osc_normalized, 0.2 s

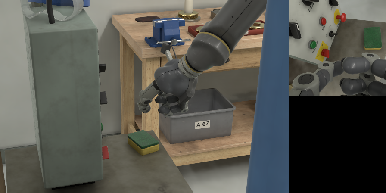R 152 -558 228, -7 -65 -75, -84 44 -30, 0, tips 0 0 176, 30 14 133, 0 15 132, -30 14 133. Camera 1171 -15 782, -80 -43 -41, -48 88 0

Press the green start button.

[-0.018, -0.038, -0.062, -0.096, 0.067, 0.199, 1.00, 0.000, 0.000, 0.000, 0.000, 0.000, 0.000, 0.000, 0.000, 0.000, 0.000, 0.000, 0.000]
